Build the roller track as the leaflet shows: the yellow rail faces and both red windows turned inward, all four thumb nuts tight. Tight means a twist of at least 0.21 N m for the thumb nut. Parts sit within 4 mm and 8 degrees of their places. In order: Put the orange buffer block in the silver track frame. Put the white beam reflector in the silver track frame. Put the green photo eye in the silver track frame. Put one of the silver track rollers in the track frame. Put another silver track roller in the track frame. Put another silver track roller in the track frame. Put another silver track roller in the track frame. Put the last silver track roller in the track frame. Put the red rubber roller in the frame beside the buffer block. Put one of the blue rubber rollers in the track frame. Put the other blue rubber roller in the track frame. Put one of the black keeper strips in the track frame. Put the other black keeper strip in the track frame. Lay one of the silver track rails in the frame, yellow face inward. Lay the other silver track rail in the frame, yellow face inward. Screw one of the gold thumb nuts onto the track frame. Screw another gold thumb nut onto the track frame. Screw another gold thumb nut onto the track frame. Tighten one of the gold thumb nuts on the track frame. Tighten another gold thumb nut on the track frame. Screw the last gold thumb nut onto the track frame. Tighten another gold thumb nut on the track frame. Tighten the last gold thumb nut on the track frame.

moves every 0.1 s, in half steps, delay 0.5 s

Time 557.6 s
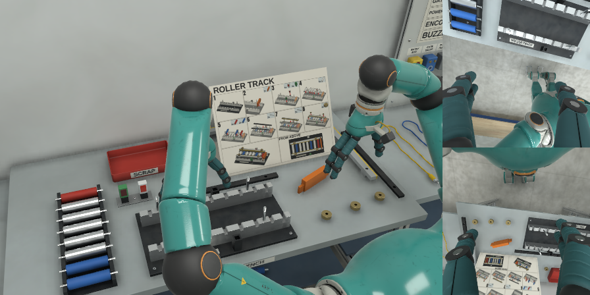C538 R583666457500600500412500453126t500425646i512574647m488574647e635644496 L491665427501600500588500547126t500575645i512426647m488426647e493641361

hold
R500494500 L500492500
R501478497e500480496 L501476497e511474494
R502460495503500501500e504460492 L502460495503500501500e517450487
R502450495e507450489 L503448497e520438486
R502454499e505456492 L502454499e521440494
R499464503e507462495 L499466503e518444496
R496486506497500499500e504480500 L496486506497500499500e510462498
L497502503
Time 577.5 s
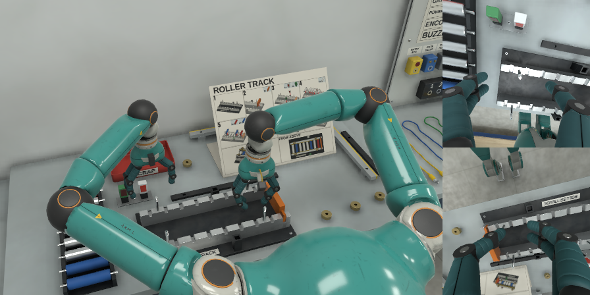C538 R525703460499600499401499486035t500474645i512526646m488526646e595647487 L455710482500600500582500557092t500558646i512448647m488448647e430661414

L478526549500418500500t500491500i500512500m500512500
L478530549502424499500t500491500i500506500m500506500
L481532539503448501500t500489500i500505500m500505500
L486532526501476502500t500488500
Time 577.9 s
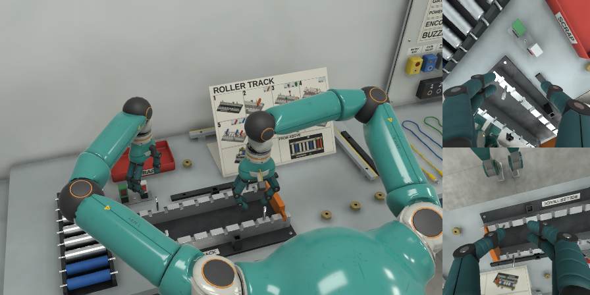C538 R525703460499600499401499486035t500474645i512526646m488526646e595647487 L450714493500600500531500595070t500548646i512461647m488461647e434663422

L495520515t500493498i500507498m500507498
Lt500497500i500501500m500501500
L500500500t500497500i500499500m500499500
hold
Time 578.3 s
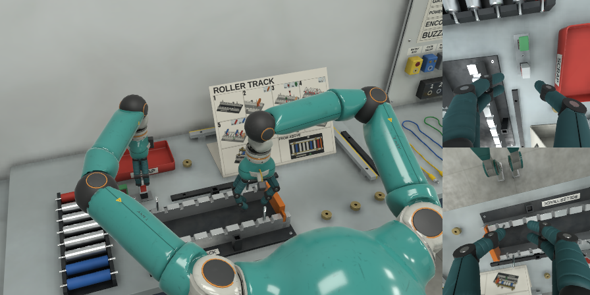C538 R525703460499600499401499486035t500474645i512526646m488526646e595647487 L446720503501600500474501596047t500537646i512473647m488473647e439667430

Lt500498500
hold
hold
L499514498
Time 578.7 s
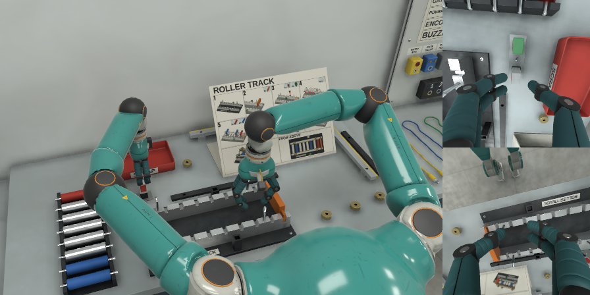C538 R525703460499600499401499486035t500474645i512526646m488526646e596647487 L445724506500600500468500595034t500528645i512477646m488477646e440668431

L499530498
L497538499
L498532501t500495500i500504500m500504500
L500520500t500488500i500512500m500512500
L500510500t500492498i500506499m500506499
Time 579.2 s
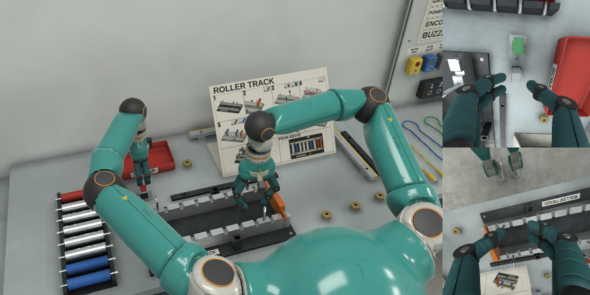C538 R525703460499600499401499486035t500474645i512526646m488526646e596647487 L445724506500600500469500595034t500526646i512475647m488475647e440668431

Lt500498500i500502500m500502500
Lt500498500i500502500m500502500
Lt500487496i500510497m500510497
Lt500476489i500519493m500519493
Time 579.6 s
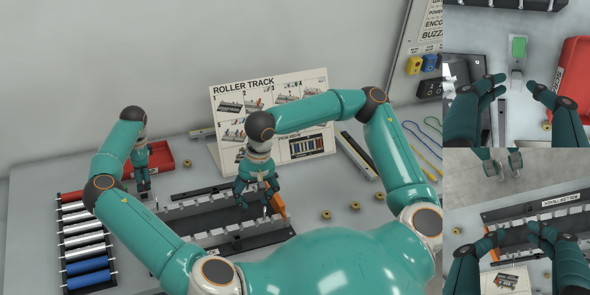C538 R525703460499600499401499486035t500474645i512526646m488526646e596647487 L444731506500600500468500595029t500523646i512477647m488477647e439671431

L502498499t500475486i500520491m500520491
L502482499t500479488i500518492m500518492
L503462501t500480490i500518493m500518493
L513448500t500481491i500517493m500517493
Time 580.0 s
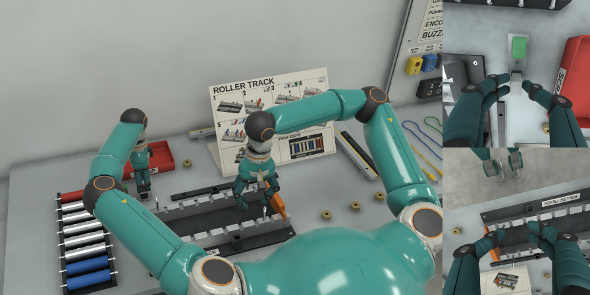C538 R525703460499600499401499486035t500474645i512526646m488526646e596647487 L444732506500600500469500595016t500517645i512483646m488483646e439672431

L531442497t500482492e507468502
L564446495i500516494m500516494e511462502
L596458494500502500500t500482492e515470507
L613472494i500515494m500515494
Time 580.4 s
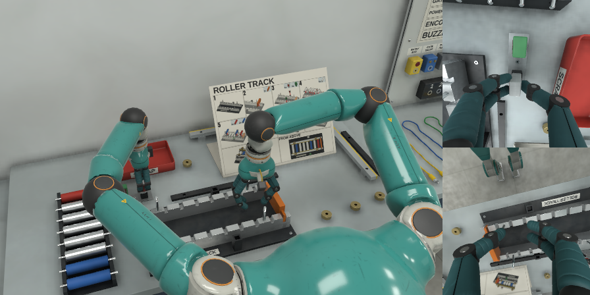C538 R525703460499600499401499486035t500474645i512526646m488526646e596647487 L444729506500600500469500595012t500514644i512485646m488485646e439670431

L617488492t500483492
L617492492
L617496492
L613504494
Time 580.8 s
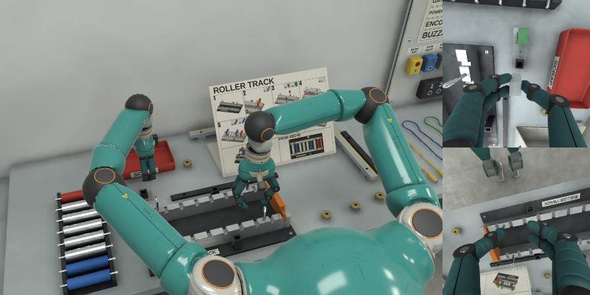C538 R525703460499600499401499486035t500474645i512526646m488526646e596646487 L454718505500600500469500595012t500514644i512485646m488485646e442663432

L604508493t500484493i500514495m500514495
L575514495
L544518498501500497500
L517514500
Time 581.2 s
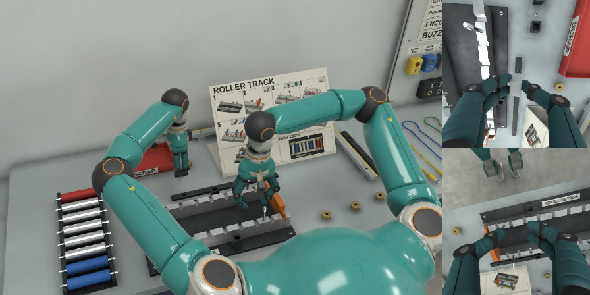C538 R525703460499600499401499486035t500474645i512526646m488526646e595647487 L480715503500600500469500595012t500514645i512485646m488485646e448661437

L504506499
hold
L500500500
Lt500485494i500513495m500513495
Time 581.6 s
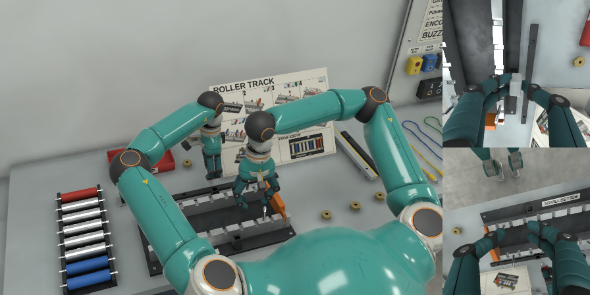C538 R525703460499600499401499486035t500474645i512526646m488526646e595647487 L498716502499600500469500595013t500514645i512485646m488485646e454661442

hold
hold
Lt500485494
L497504497t500486494i500512495m500512495
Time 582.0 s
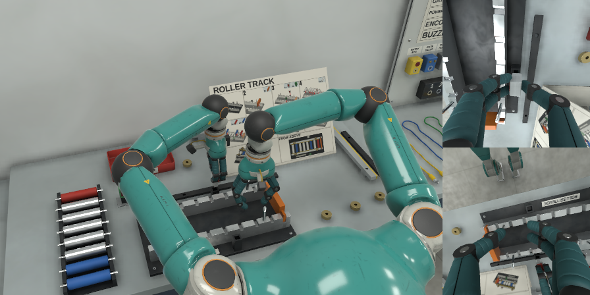C538 R525703460499600499401499486035t500474645i512526646m488526646e596647487 L500718502501600500469500595013t500514645i512485646m488485646e454662443

L494508496498500501500
L495510498
L497510499
L500510500
L500510500
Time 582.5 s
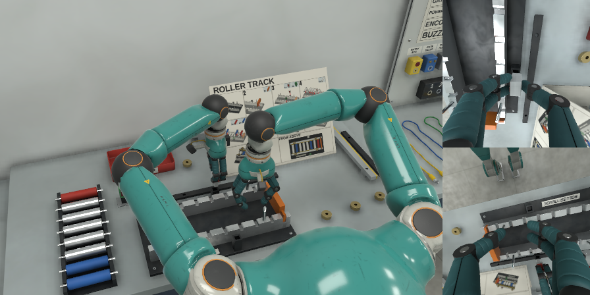C538 R525703460499600499401499486035t500474645i512526646m488526646e596647487 L500718502501600500469500595013t500515645i512485646m488485646e454662442

L500510500
L500510500
L500510500
L500510500
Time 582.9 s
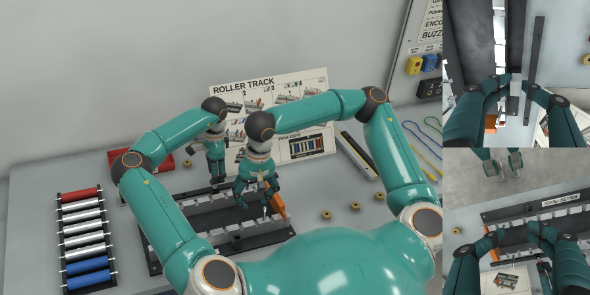C538 R525703460499600499401499486035t500474645i512526646m488526646e596647487 L499720501500600499469501595013t500515645i512485646m488485646e454663442

L500510500
hold
L500504500
hold
